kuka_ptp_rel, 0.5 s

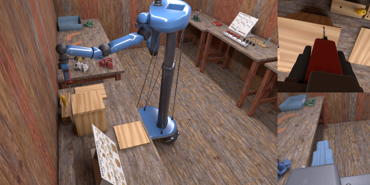R joints 47 -3 141 1 -64 -1, 408 -558 472, 67 -69 -27, -72 -70 0, 0. L joints 49 74 38 0 -111 -13, 516 725 473, 1 1 -100, 59 -81 0, 46. Torso joints 780. Base. Camera -375 1798 1300, 24 -77 -60, -95 -31 2

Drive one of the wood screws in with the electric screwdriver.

R: PTP_REL {A1 0.09, A2 0.00, A3 0.00, A4 0.10, A5 0.01, A6 -0.05}
L: PTP_REL {A1 0.07, A2 -0.22, A3 -0.52, A4 0.00, A5 0.76, A6 -0.07}
L: GRIP(36.3)
